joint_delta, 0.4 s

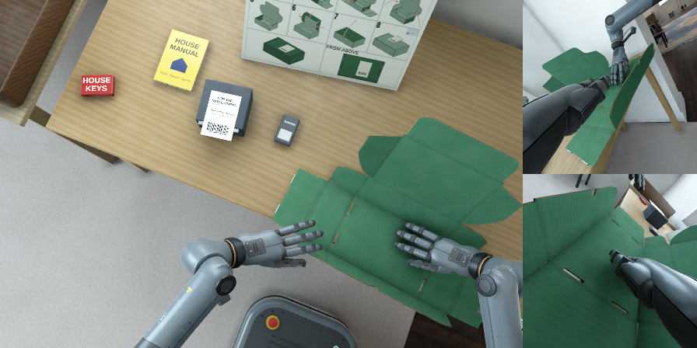R joints 14 28 -24 91 61 -72 -60, 509 -156 753, 2 -4 -100, 14 99 -3, 28, tips 58 103 74, 33 141 98, 6 154 100, -22 144 97. L joints -26 40 -5 126 76 -50 -49, 384 208 820, 14 -31 -94, -58 74 -33, 28, tips 58 -103 74, 33 -143 96, 6 -153 101, -22 -144 97. Torso joints 688. Base. Camera 379 252 1888, 15 6 -99, 37 -93 0

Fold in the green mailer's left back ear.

R512499471479456490529486t501500500i500502495m500468525r500500500 L612439526348647488407499t501500500i500500499m500500500r500500500 T499 B500500500
